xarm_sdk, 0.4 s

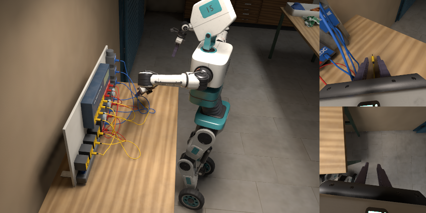R 415 -440 191, 25 2 -97, 10 -100 0, 32. L 514 35 56, 56 -31 -77, -49 -87 0, 32. Base. Camera -196 1679 1274, 25 -76 -59, -93 -35 6
right.set_servo_cartesian([415.1, -439.6, 191.0, -180.0, -14.3, 5.7])
right.set_gripper_position(213)
left.set_servo_cartesian([514.4, 35.1, 56.2, 179.9, -39.9, -29.1])
left.set_gripper_position(215)
base.move(0.0, 0.0, 0.0)

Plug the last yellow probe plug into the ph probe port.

right.set_servo_cartesian([415.1, -439.3, 191.1, -180.0, -14.3, 5.7])
left.set_servo_cartesian([517.2, 34.8, 54.2, 180.0, -40.0, -29.0])
base.move(0.2, 0.1, 0.0)
